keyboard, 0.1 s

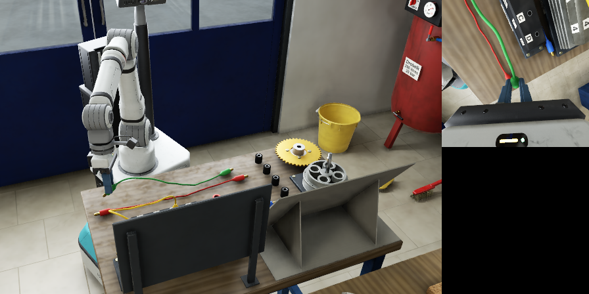R -302 915 1043, 7 98 -18, 0 -18 -98, 15. Base. Camera 1030, 2 59 81, 100 -3 0

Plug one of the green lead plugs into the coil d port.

> d5 r1 s3 e2 l4 x15
